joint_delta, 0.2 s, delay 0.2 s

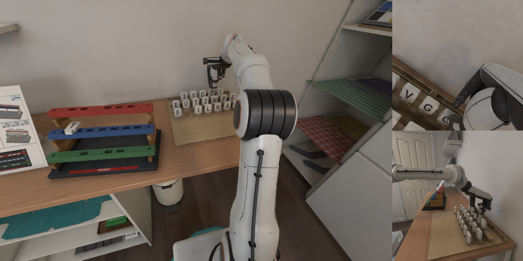R joints 16 24 67 1 55 -38, 794 -142 107, 12 0 -99, 99 1 12, 3, tips 21 49 177, 22 85 178, 9 61 105, -14 57 94, -30 56 84. Torso joints 284. Base. Camera 23 136 498, 73 -18 -66, -23 -97 0

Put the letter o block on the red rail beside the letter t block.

R502496533519467496497t500506499i500494499m500500499r500500499l500501500
